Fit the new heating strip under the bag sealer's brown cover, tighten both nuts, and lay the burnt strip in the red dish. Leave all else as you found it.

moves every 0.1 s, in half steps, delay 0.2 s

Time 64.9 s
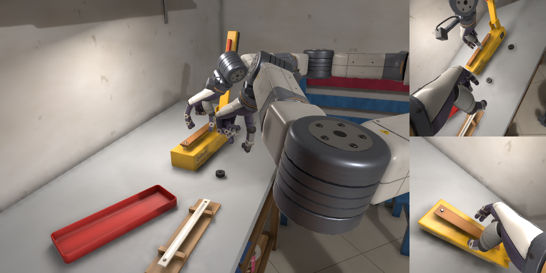C525 R490601480500600500412500548053t515512624i524581625m506581625r490540567l479539559e588558503 L515588423501600500557500418028t515483624i515423625m507457574r490460566l478461560e526547319

R500504500t500504500i500495500m500495500
Rt500504500i500495500m501495500
Rt500504500i500495500m501495500
Rt500504500i500495500m500495500
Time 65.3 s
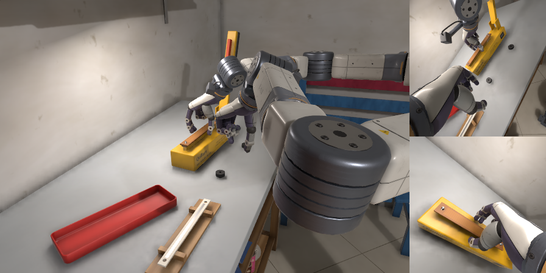C525 R490603480500600500412500548042t515517624i524574626m506574625r490540567l479539559e588559503 L515588423501600500557500418028t515483624i515423625m507457574r490460566l478461560e526547319

Rt500504500i500495500m500495500
Rt500504500i500494500m500495500
Rt500504500i500494500m500495500
Rt500505500i500494500m500495500
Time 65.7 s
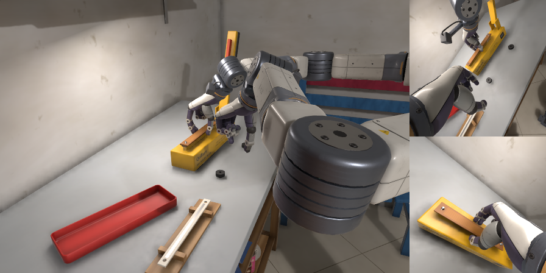C525 R490603480500600500412500548032t515521624i524568626m506568625r490540567l479539559e588559503 L515588423501600500557500418028t515483624i515423625m507457574r490460566l478461560e526547319

Rt500505500i500494500m500495500
Rt500503499i500497499m500498499r500500499
Rt500511498i499494498m500496498r500500498l500500499
Rt501518495i498491497m499492496r500500497l500500497
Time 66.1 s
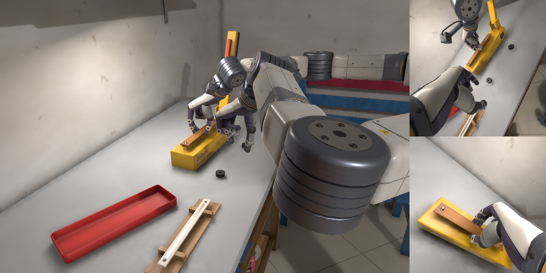C525 R490603480500600500412500548025t515524624i524564626m507564625r490540566l479539559e588559503 L515588423501600500557500418028t515483624i515423625m507457574r490460566l478461560e526547319

Rt501521494i498490496m499491496r500500497
Rt502521494i498488496m499490496r500500497
Rr500500497l501501498
Rr500500497l501501498
Rr500500497l501501498
Rr500500497l500500498
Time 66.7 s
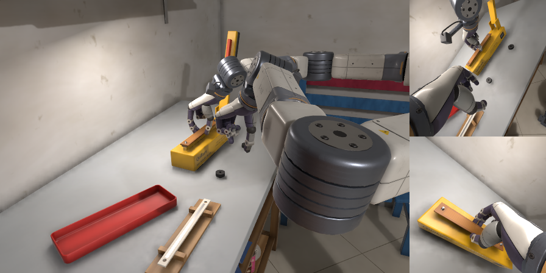C525 R490603480500600500412500548023t515526624i524563625m506564625r490540562l479540556e588559503 L515588423501600500557500418028t515483624i515423625m507457574r490460566l478461560e526547319

Rl501498500
Rl501498500
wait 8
Lt500501501i500499501
Lt500507501i502491501m499499511
Lt500517501i505482501m498486534
Lt500524499i506478499m499456548
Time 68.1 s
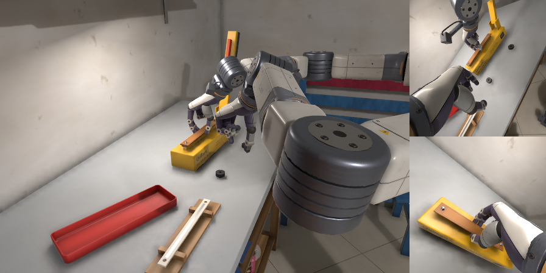C525 R490603480500600500412500548023t515526624i524563625m506564625r491540559l480539554e588559503 L515588423501600500557500418029t515484624i515423626m507457574r490460566l478461560e526547319

Lt500523498i506480498m500442539
Li505487497m502451518
Lm501473502
Lm501490499
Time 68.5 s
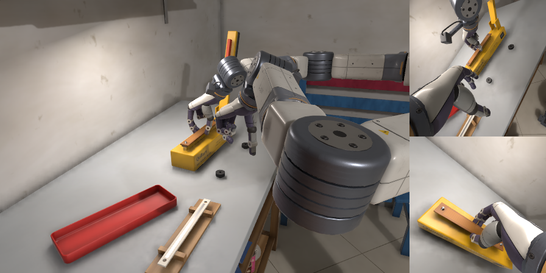C525 R490603480500600500412500548023t515526624i524563625m506564625r491540559l480539554e588559503 L515588423501600500557500418090t515509624i521398625m505411626r490460566l478461560e526547319

hold
R500498500 Lt500489502i500510502m500508500
R500492500 Lt500483502i500517502m500512500
R500482500 Lt500485501i500516501m500512500
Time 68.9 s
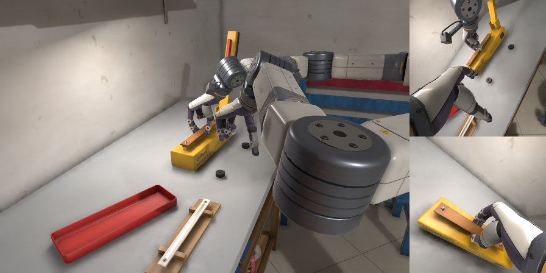C525 R490603480500600500412500548023t515526624i524563625m506564625r491540559l480539554e588559503 L515588423501600500557500418096t515512623i524394624m506394625r490460566l478461560e526547319

R500472500 Lt500490500i500511500m500512500
R504464498 Lt500499500i500499500m500502500
R523450497 Lt500495500i500503500m500505500r500500499l501500499
R549444492 Li500504500m500505500r500500501l501500500
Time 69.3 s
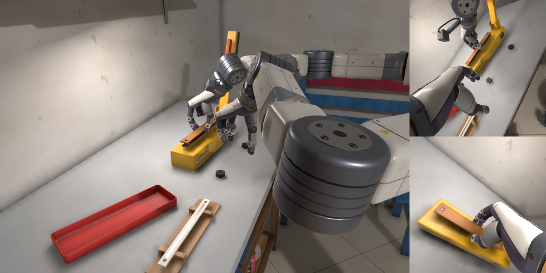C525 R490599480500600500412500548023t515526624i524563625m506563625r491540559l480539554e588556503 L515588423501600500557500418069t515495625i524412625m506410625r490460566l478461560e526547319

R580460490 Lt500498500i500504500m500505500
R604484484e552502562 Lt500501500i500499500m500501500r500500501
R615498484e559510562 Lt500495500i500503500m500502500r500500499l500500499e500502500
R617500483e559508558 Lt500502500i500499500m500501500r500500499l499500500
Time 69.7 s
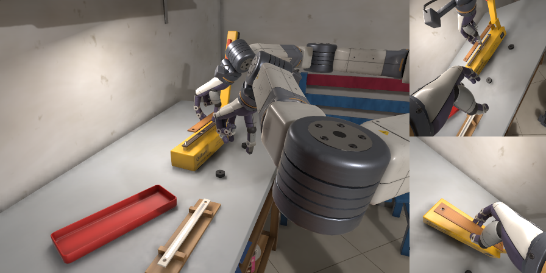C525 R501591478500600500412500548023t515526624i524563625m506563625r491540559l480539554e595553512 L515588423501600500557500418062t515492625i524415626m506414625r490460566l479461560e526548319

R617500483e559504551 L500498500t500496500i500503500m500503500l500500499
R617502483e556506546 Lt500501500i500500499m500501500l500500501
R608502483 Lt501494500i500503500m500503500l501500500
R596502485 L496502502t501489499i500506500m500505499r500500497l500500498
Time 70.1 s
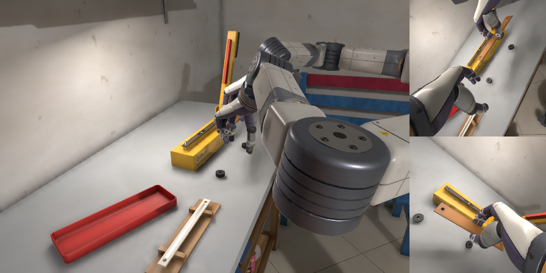C525 R524590475499600500412499548023t515526624i524563625m506563625r491540559l480539554e607554523 L515588423501600500557500418060t515491625i524415626m506416625r490460566l479461559e526547319

R573502489 L482502508500494500500t500501499i500499500m500499500r500500501l500500501
R553502491 L465504521500490500500i500498500m500498500r500500501l500500501
R528502495 L451506543500486500500
L443508565500482500500t500503500
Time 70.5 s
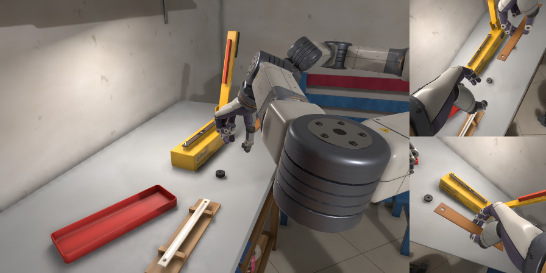C525 R541590472499600500412499548023t515526624i524563625m506563625r491540559l480539554e614555527 L513588424501600500559500419052t515485624i524418625m506418625r490460565l479461559e525547321

L447508585500478500500
L455508595498476501500e471490606
L466506599498476501500
L469504602501476502500
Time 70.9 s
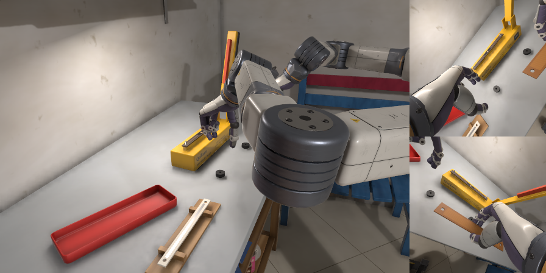C525 R544591472500600500412500548023t515526624i524563625m506563625r491540559l480539554e614555528 L503590437501600500569499427059t515491624i524416625m506416625r490460566l479461560e519547338

L473504605501476502500
L475506604501478502500
L475508604500480500500
L476508602501480502500e515496617
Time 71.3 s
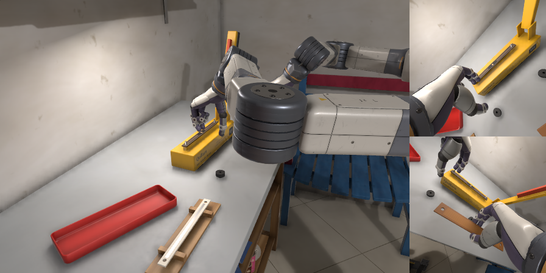C525 R544591472500600500412500548023t515526624i524563625m506563625r491540559l480539554e614555527 L497591457501600500579499439059t515490624i524416625m506416625r490460566l479461560e517546361

L478512592501482502500
L482516575501484502500
L488526544
L495530519
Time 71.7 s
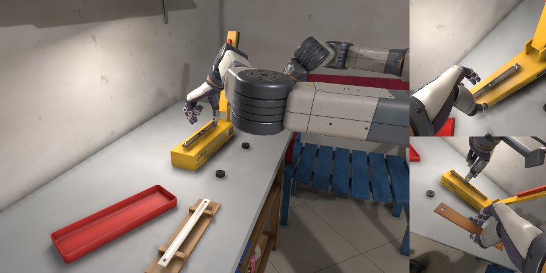C525 R544591472500600500412500548023t515526624i524563625m506563625r491540559l480539554e614555527 L492593476501600500586499450059t515490624i524416625m506416625r490460566l479461560e520547382

L497522503
hold
hold
hold
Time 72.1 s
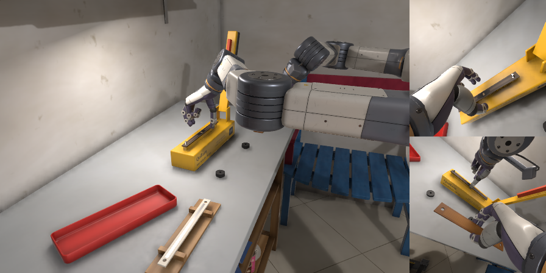C525 R544591472500600500412500548023t515526624i524563625m506563625r491540559l480539554e614555527 L491597480501600500588499452059t515490624i524416625m506416625r490460566l479461560e521549385

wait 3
L500500500t500498500i500501500m500501500
L500504500t500494500i500505500m500505500
L497510499
L497518497t500495500i500505500m500505500
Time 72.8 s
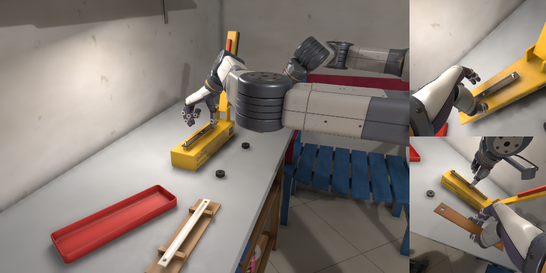C525 R544591472500600500412500548023t515526624i524563625m506563625r491540559l480539554e614555527 L491597480501600500588499452058t515490624i524416625m506416625r490460566l479461560e521549385

L497522497499498503500t500496500i500505500m500505500
L497524499t500496500i500505500m500505500
L500522500i500505500m500505500
L500516500t500497500i500505500m500505500
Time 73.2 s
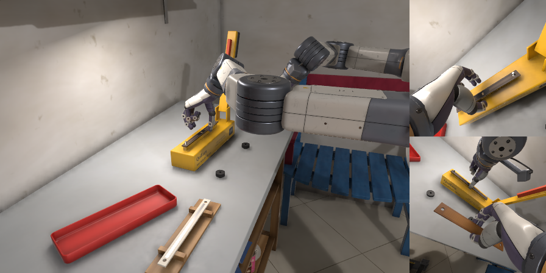C525 R544591472500600500412500548023t515526624i524563625m506563625r491540559l480539554e614555527 L490601480500600500588500453045t515484624i524423625m506423625r490460566l479461560e521551385

L500510500t500497500i500505500m500505500
L500506500t500496500i500505500m500505500
Lt500496500i500505500m500505500
Lt500496500i500505500m500505500
